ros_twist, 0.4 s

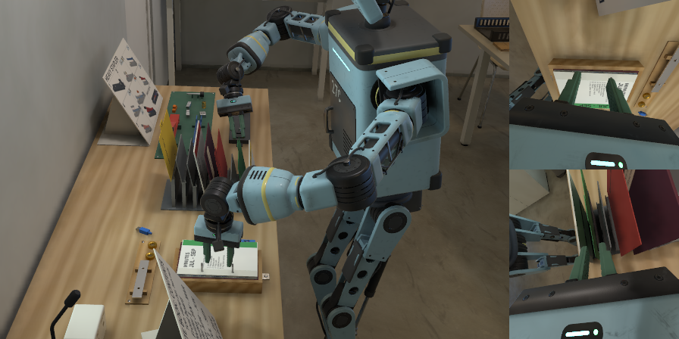R 349 -212 954, -6 66 -75, 97 -14 -20, 18. L 478 360 906, -3 -15 -99, 94 -35 3, 45. Base. Camera 633 1624 1916, -16 -85 -51, -99 16 4

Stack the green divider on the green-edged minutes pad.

right_twist: {linear: {x: -0.004, y: 0.028, z: -0.042}, angular: {x: 0.00, y: 0.00, z: 0.00}}
right_gripper: {position: 0.018}
left_twist: {linear: {x: 0.000, y: 0.000, z: 0.000}, angular: {x: 0.00, y: 0.00, z: 0.00}}
left_gripper: {position: 0.045}
cmd_vel: {linear: {x: 0.000, y: 0.000}, angular: {z: 0.000}}
